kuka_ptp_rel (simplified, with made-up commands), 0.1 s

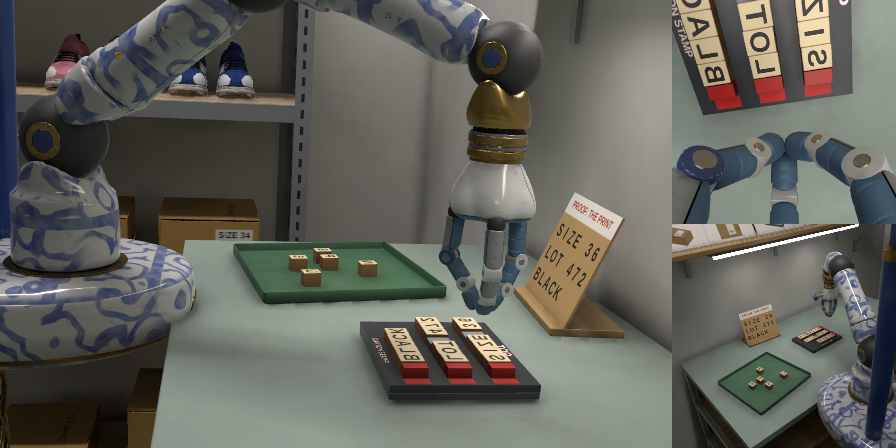R joints 20 45 -22 70 16 69 -2, 542 -301 119, 0 0 -100, 77 -64 0, 2, tips 0 -9 147, 8 5 147, -7 5 147. Torso joints 537. Base. Camera 259 -1115 372, 14 97 -21, 99 -14 5

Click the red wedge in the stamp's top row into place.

PTP_REL {A1 1.88, A2 -2.58, A3 -0.56, A4 3.46, A5 0.22, A6 -0.69, A7 -1.39}
GRIP(0.3)
